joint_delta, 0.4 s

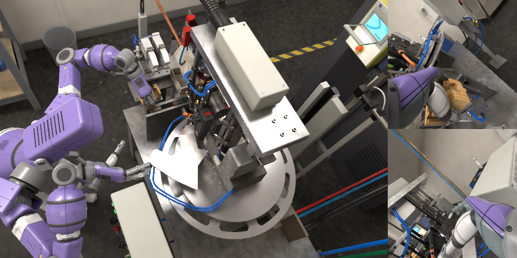R joints 136 25 -50 132 -132 89 -29, 437 79 597, 32 93 -16, 94 -33 -2, 96, tips 15 -12 123, 21 106 124, 4 106 125, -13 107 122. L joints -40 52 102 126 110 -72 -49, 306 464 312, 25 25 -94, -76 65 -3, 52, tips 14 -11 124, 21 -78 125, 4 -79 125, -12 -79 122. Torso joints 266. Camera 645 -266 1573, -6 47 -88, 93 35 13

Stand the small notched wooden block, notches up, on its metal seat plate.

L502495483501493511492485t501484498i500508499m500504499r499502500
